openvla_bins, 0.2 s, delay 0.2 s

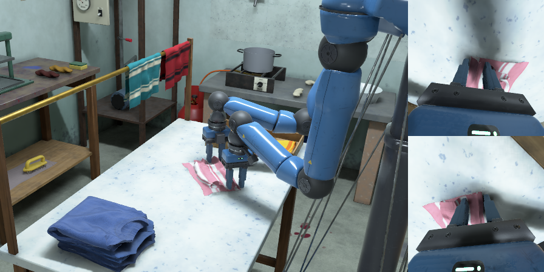R 42 82 1705, -5 92 39, 94 -9 32, 37. L 105 161 1529, -5 92 39, -95 7 -29, 34. Base. Camera 759, 5 -92 -39

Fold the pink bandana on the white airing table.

128 128 128 128 128 128 99 128 128 128 128 128 128 93 128 128 128
